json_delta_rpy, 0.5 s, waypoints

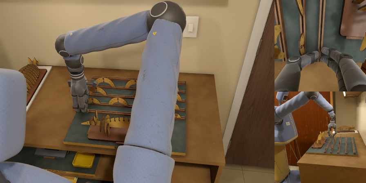R 702 110 49, -6 0 -100, -100 1 6, 6, tips 0 -15 176, 15 13 178, -15 14 178. Base. Camera -147 -307 905, 75 14 -65, 14 -99 -4

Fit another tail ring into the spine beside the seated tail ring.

{"arm": {"position": {"x": -0.1, "y": 0.0, "z": 0.0}, "grip": 0.00, "thumb": {"thumb_x": 0.0, "thumb_y": 11.3, "thumb_z": -4.3}, "index": {"index_x": 0.0, "index_y": -9.8, "index_z": -3.3}, "middle": {"middle_x": 0.0, "middle_y": -10.0, "middle_z": -3.4}}}
